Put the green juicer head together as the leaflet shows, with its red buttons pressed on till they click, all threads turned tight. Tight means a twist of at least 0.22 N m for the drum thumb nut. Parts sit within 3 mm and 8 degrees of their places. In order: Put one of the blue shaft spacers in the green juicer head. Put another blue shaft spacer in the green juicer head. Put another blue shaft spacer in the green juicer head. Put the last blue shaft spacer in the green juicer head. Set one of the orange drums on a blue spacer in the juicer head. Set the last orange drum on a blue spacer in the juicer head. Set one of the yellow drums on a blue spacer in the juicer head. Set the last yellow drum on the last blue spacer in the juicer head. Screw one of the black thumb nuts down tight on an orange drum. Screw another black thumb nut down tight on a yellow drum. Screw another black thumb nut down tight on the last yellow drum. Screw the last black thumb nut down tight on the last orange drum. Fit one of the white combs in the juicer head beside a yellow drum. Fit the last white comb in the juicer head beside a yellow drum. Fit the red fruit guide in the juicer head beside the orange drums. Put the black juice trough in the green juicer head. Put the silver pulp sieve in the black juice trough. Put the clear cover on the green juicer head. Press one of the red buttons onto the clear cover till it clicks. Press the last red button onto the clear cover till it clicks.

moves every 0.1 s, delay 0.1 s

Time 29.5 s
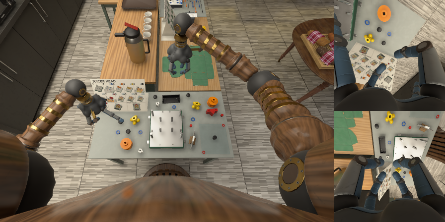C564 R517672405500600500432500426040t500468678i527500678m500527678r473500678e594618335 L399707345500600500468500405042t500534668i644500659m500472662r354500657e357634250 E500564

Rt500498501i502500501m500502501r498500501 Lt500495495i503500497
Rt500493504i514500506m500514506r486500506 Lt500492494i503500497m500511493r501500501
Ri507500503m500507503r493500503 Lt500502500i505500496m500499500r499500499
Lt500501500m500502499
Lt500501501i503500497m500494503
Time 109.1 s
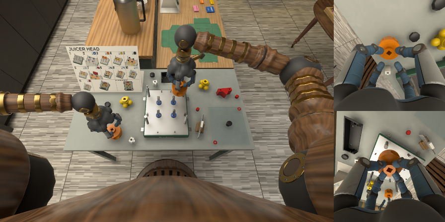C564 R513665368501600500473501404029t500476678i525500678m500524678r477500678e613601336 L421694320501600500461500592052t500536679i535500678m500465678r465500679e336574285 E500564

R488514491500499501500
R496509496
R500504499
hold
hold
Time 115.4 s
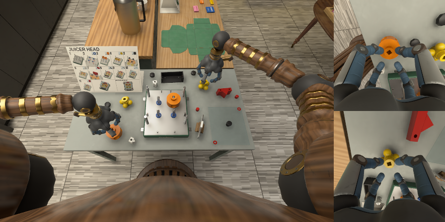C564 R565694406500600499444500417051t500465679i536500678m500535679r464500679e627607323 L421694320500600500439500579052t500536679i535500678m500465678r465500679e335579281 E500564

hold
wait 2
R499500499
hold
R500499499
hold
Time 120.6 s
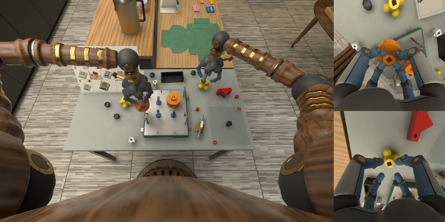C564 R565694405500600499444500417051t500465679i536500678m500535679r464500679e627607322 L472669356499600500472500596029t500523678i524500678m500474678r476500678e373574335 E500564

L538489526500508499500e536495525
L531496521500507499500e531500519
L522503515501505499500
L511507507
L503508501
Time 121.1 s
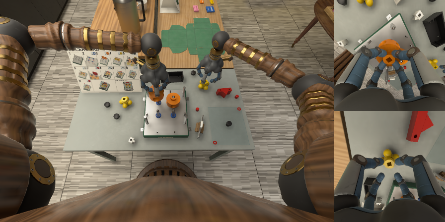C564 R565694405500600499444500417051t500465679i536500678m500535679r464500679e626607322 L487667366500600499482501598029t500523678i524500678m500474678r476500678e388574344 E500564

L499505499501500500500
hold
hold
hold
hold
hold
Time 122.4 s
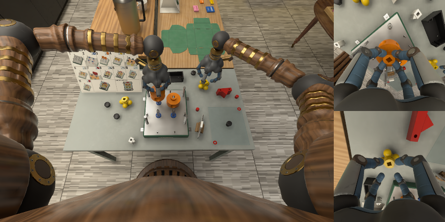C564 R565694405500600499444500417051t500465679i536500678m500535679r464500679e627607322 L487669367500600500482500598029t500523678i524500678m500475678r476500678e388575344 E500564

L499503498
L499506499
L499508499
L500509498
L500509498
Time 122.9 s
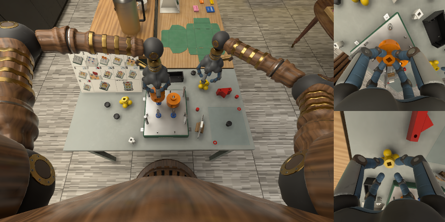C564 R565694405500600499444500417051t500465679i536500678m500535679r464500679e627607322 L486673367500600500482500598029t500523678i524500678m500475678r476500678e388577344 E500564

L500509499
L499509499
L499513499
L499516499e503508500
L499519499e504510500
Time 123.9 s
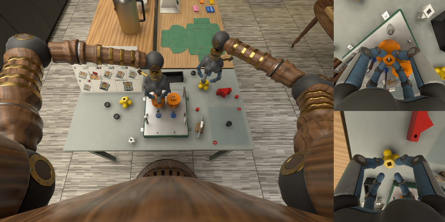C564 R565694405500600499444500417051t500465679i536500678m500535679r464500679e627607322 L487689367500600500482500598029t500523678i524500678m499475678r476500678e390586343 E500564

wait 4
L499500499t500488494i483500491m499518491r518501491
Lt500499500i499500500m500501500r501500500
Lt500501500i501500500m500499500r499500500
L499499499t500501500i501500500m500499500r499500500
L500495499t500502499i501500499m500499499r499500499
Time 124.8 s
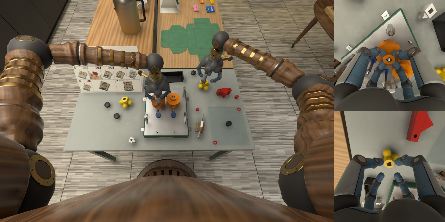C564 R565694405500600500444500417051t500465679i536500678m500535679r464500679e626607323 L487690367500600500482500598033t500525679i526500678m499472678r474500679e390586343 E500564

L500490499t500502499i502500499m500498499r498500499
L499484499t500507500i507500500m500494500r494500500
L499482498
L500488498i505500501m500497501
hold
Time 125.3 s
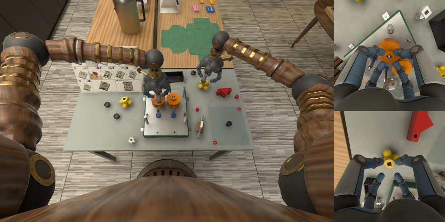C564 R565694405500600499444500417051t500465679i536500678m500535679r464500679e627607322 L487684367500600500482500598045t500532679i532500678m499467678r468500679e389583343 E500564

hold
hold
R499505499 L495492499t500503500i503500500m501497500r497500500
R499513499 L490484499500499499500
R499519499501500500500 L482477500500498499500t500503500e483484494
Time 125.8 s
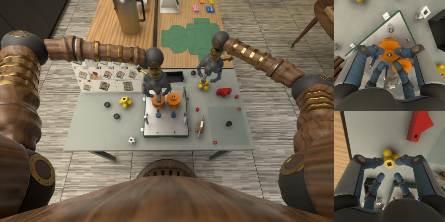C564 R565696405500600499444500417051t500465679i536500678m500535679r464500679e625609322 L485681367500600500482500598048t500534679i534500678m500466679r466500679e387581342 E500564

R499522499 L474474501500497500500m500499500
R500517499 L463478501500496500500
R500510499 L453487502499496500500
L447499502499495500500e464494474
L446509502500494500500e466499472
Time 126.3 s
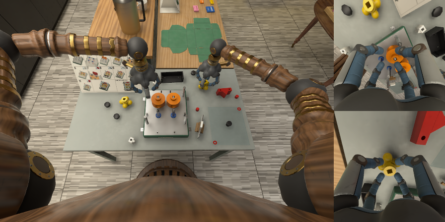C564 R565705406500600500444500417051t500465679i536500678m500535679r464500679e624612321 L463672368501600500474500597052t500536679i536500678m500464679r464500679e369573332 E500564

L446513502500495500500e468500471
R500499499 L446514502500495500500
L447514502500494501500
L447514502500494501500
L448513502500495500500
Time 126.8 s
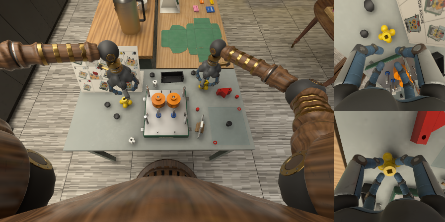C564 R565704406500600500444500417051t500465679i536500678m500535679r464500679e624612321 L437679370501600500465500594052t500536679i536500678m500464679r464500679e352574314 E500564

L450512502500495500500e482500475
L457512501500495501500e487500481
L467511501500496501500e492502487
L479509501
L489507500
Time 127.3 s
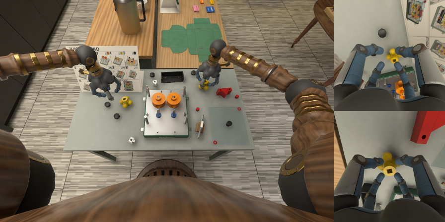C564 R565705406500600500444500417051t500465679i536500678m500535679r464500679e624612322 L413686371501600499457501590052t500536679i536500678m500464679r464500679e345575303 E500564

L495504499
L499500499501499500500
hold
hold
hold
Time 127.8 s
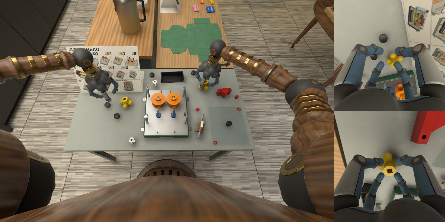C564 R565705406500600500444500417051t500465679i536500678m500535679r464500679e624612322 L411688371501600500456500590052t500536679i536500678m500464679r464500679e344576302 E500564

hold
L502499499
hold
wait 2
Rt500504500i496500500m500495500r505500500
hold
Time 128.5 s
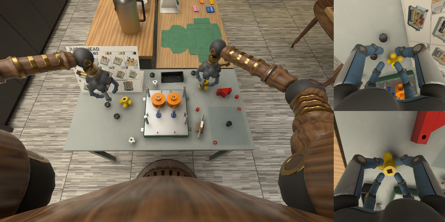C564 R565705406500600500444500417051t500465679i536500678m500535679r464500679e624612322 L411688371501600500456500590052t500536679i536500678m500464679r464500679e344576302 E500564

Rt500504500i496500500
Rt500504500i496500500m500495500r505500500
Rt500504500i496500500m500495500r505500500
Rt500504500i496500500m500495500r505500500
Rt500504500i496500500m500495500r505500500
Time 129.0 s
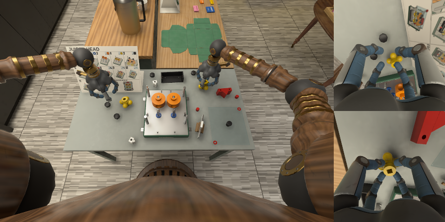C564 R565705406500600500444500417037t500472679i530500679m500528679r472500679e624612322 L411688371501600500456500590052t500536679i536500678m500464679r464500679e344576302 E500564

Rt500504500i496500500m500495500r505500500
Rt500499500i495500500m500499500r505500500
Rt500504498i494500497m500493497r506500497
Rt500514493i481500490m500480489r519500489
Rt500523488i469500481m500468480r531500480
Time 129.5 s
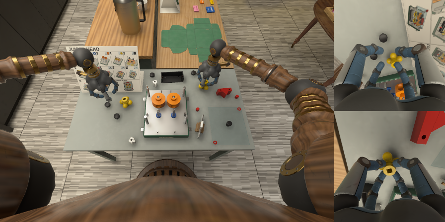C564 R565705406500600500444500417031t500474678i526500679m500525679r476500679e624612322 L411688371501600500456500590052t500536679i536500678m500464679r464500679e344576302 E500564

Rt500524486i466500478m500465477r534500477
Rm500466478r533500478
Ri468500479m500468479
hold
hold
R501493499
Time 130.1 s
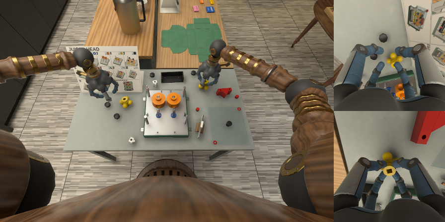C564 R565705406500600500444500417028t500475678i525500678m500523678r477500678e624612322 L411688371501600500456500590052t500536679i536500678m500464679r464500679e344576302 E500564

R501486499
R500477499e504488505
R499469498
R495464492500501500500
R487463484500503501500
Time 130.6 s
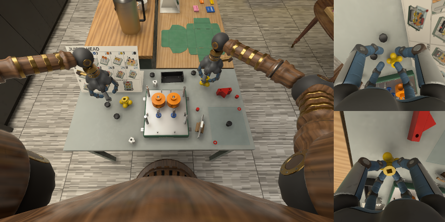C564 R563689403500600501443501418028t500475678i525500678m500523678r477500678e628607322 L411687371501600500456500590052t500536679i536500678m500464679r464500679e344575302 E500564

R478463475500505500500 L501499499
R472464467499506500500e502493502
R468466463499507500500e500495503
R467467462499508500500e497497504
R466468461499508500500e495498506
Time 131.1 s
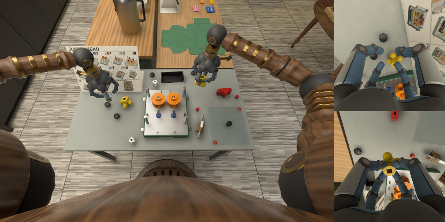C564 R549672387500600501434501425028t500475678i525500678m500523678r477500678e631604321 L412688371501600500456500590052t500536679i536500678m500464679r464500679e344576302 E500564

R466470461499507500500
R464481458499508500500
R462492456499509501500e486501511
R461501455498508501500e485495515
R461505455499508500500e481505513
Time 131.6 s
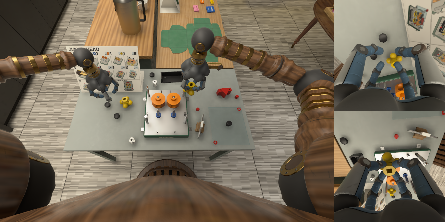C564 R529664365500600501423501436028t500475678i525500678m500523678r477500678e625603326 L412688371501600500456500590052t500536679i536500678m500464679r464500679e344576302 E500564

R463507457499508500500t500523486i468499480e476516510
R466507461499508501500e477507512
R472508468499506501500e482495515
R480508476499504500500e485498511
R490509486499503500500e491505503
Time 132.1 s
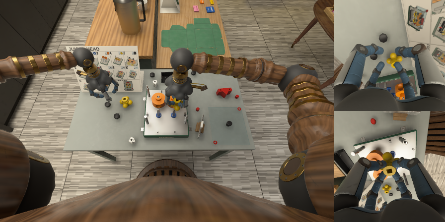C564 R511669345501600500415501447028t500475678i525500678m500523678r477500678e614606333 L412688371501600500456500590052t500536679i536500678m500464679r464500679e345576302 E500564

R497508494500501501500
R501505498
hold
hold
hold
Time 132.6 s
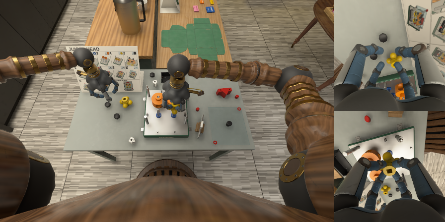C564 R510671344500600500415500448028t500475678i525500678m500523678r477500678e614608332 L412688371501600500456500590052t500536679i536500678m500464679r464500679e344576302 E500564

R501501499
R502503499
R502506499
R501509499
R501510499
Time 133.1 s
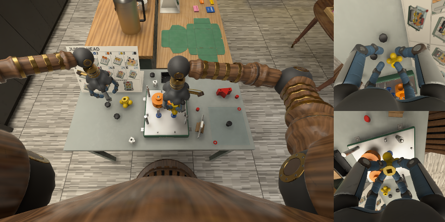C564 R511674345500600500415500448028t500475678i525500678m500523678r477500678e614609332 L412688371501600500456500590052t500536679i536500678m500464679r464500679e345576302 E500564

R501509499
R501509499
R501510499
R501513499
R501517499
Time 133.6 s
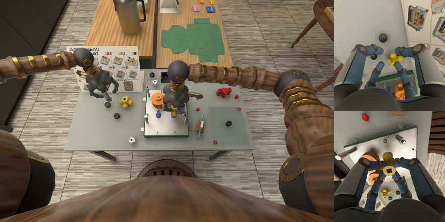C564 R511680345500600500415500448028t500475678i525500678m500523678r477500678e614612330 L412688371501600500456500590052t500536679i536500678m500464679r464500679e345576302 E500564

R501519499
R501519499500500500500
R501517499
R501513499
R501508499
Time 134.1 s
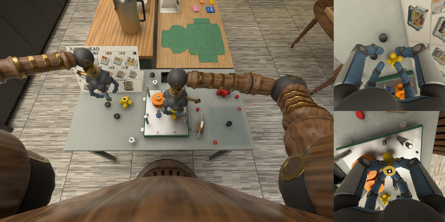C564 R511690345500600500415500448028t500475678i525500678m500523678r477500678e613616328 L412688371501600500456500590052t500536679i536500678m500464679r464500679e345576302 E500564

R501505499
hold
R501500499
Rt500524485i468499479m499468480r532500479
hold
Rt500519489i475499485m500475486r525500485
R501501499t500506497i491500496m500491496r509500496
Rt500499500i501500500m500501500r499500500
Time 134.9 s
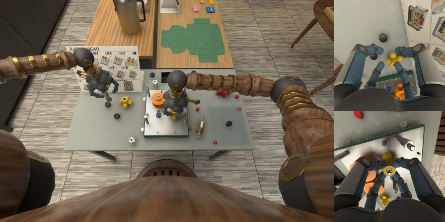C564 R511691345500600500415500448031t500474679i526499678m500524678r476500678e613616327 L412688372501600500456500590052t500536679i536500678m500464679r464500679e345576302 E500564

Rt500499500i501500500r499500500
R501499499t500499500i501500500m500502500r499500500
R501495499t500498500i502500500m500502500r498500500
R501490499t500495500i505500500m500506500r494500500
R501484499t500494500i506500500m500506500r493500500
R501482498t500496500i504501500
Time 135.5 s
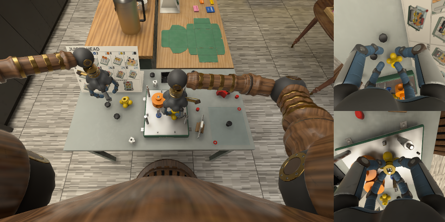C564 R511688345500600500415500448039t500470679i530499678m500529678r472500678e614615328 L412688371501600500456500590052t500536679i536500678m500464679r464500679e345576302 E500564

R501489498t500499500
R501496499
hold
hold
hold
hold
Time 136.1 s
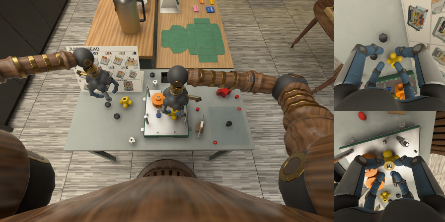C564 R511685344500600500415500448045t500468679i533500678m500532679r467500679e614614329 L412688371501600500456500590052t500536679i536500678m500464679r464500679e345576302 E500564

hold
R502500499
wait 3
R503491500 L509499499500501500500
R506484503 L518500499500503501500
R516483510 L528502499500504501500
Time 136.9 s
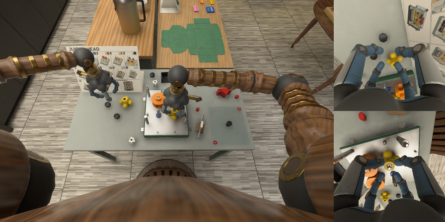C564 R512682345500600500415500448045t500468679i533500678m500532679r467500679e615612329 L414688371501600500457500591052t500536679i536500678m500464679r464500679e346576305 E500564

R527485518 L535505499500505501500
R537492526e526483491 L535507499500505501500
R544501530e529484487 L532509498500504500500
R547504532 L522509498500503500500
R546504532 L513507499500502500500
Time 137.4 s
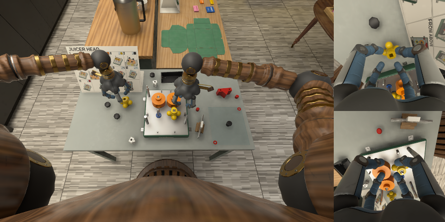C564 R529678358500600500415500448045t500468679i533500678m500532679r467500679e629604322 L431692371500600500465500594052t500536679i536500678m500464679r464500679e354581314 E500564

R545504532 L506503499
R545505531
R546505532
R546505533
R546505533e509490495
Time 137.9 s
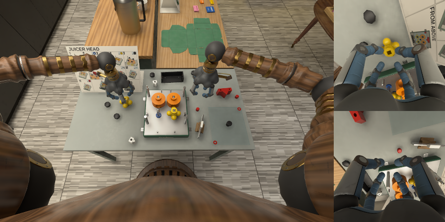C564 R557682378499600500415499447045t500468679i533500678m500532679r467500679e639600315 L433693371500600500466500594052t500536679i536500678m500464679r464500679e355582315 E500564

R546505532
R545505531
R542505529
R535505525
R528505520
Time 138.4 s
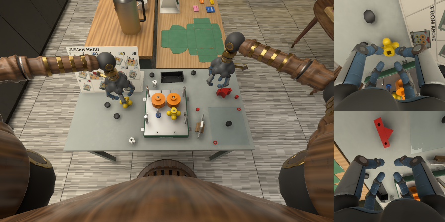C564 R579685394499600499415499447045t500468679i533500678m500532679r467500679e642597313 L433693371500600500466500594052t500536679i536500678m500464679r464500679e355582315 E500564

R519505513
R510505506
R504503502
R501501500500500499500
hold
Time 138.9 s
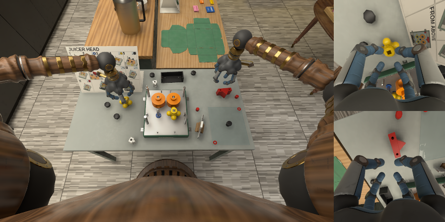C564 R587688400500600500415500447045t500468679i533500678m500532679r467500679e642597313 L433693371500600500466500594052t500536679i536500678m500464679r464500679e354582315 E500564

hold
hold
hold
R499498499 L499500499
Re498497504
R499499499
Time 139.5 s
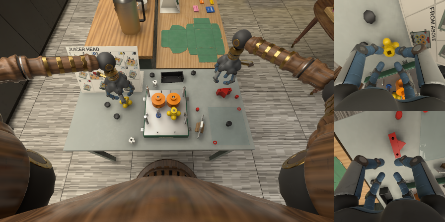C564 R586688400500600500415500448045t500468679i533500678m500532679r467500679e642597313 L432694371500600500466500594052t500536679i536500678m500464679r464500679e354582315 E500564

R499499499
hold
hold
L500506499
L499513498501501500500e504506503
L499520498
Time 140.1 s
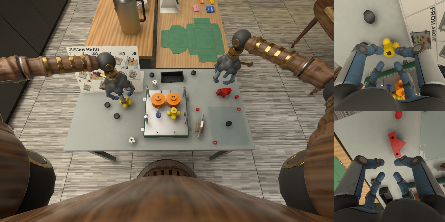C564 R586687400500600500415500447045t500468679i533500678m500532679r467500679e642596314 L432697371500600500467500594052t500536679i536500678m500464679r464500679e355584315 E500564

L500523499
L500518499
L500510498
hold
L500500499
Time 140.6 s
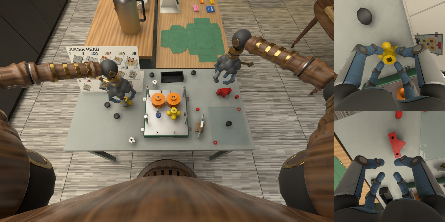C564 R586687400500600500415500447045t500468679i533500678m500532679r467500679e642596313 L432705371500600500467500594052t500536679i536500678m500464679r464500679e356588315 E500564

hold
hold
Lt500495500i496500500m500504500r505500500
hold
Lt500495500m500504500r505500500
Lt500495500i496500500m500505500r506500500
